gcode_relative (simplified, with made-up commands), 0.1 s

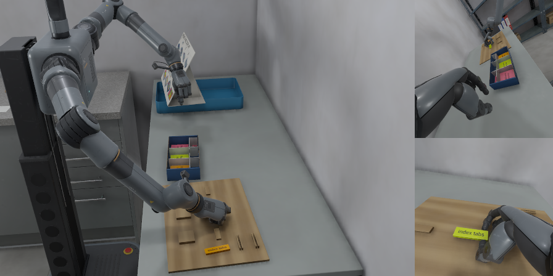R 546 -406 11, 1 49 -87, 98 -16 -8, 12, tips 17 26 108, 26 65 109, 6 44 75, -13 40 66. L 464 232 171, 4 -8 -100, -38 92 -8, 10, tips 17 -28 124, 25 -65 125, 6 -44 75, -13 -40 67. Base. Camera 454 -1511 909, 6 88 -47, 100 -9 -3

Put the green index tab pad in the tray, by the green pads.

T1 G91 G1 X0.0 Y0.0 Z0.0 A0.0 B0.0 C0.0 S8.6
T1 M100 (thumb) 0.1 1.5 0.1
T1 M100 (index) 0.3 -1.6 0.0
T2 G91 G1 X0.0 Y0.0 Z0.0 A0.0 B0.0 C0.0 S9.9
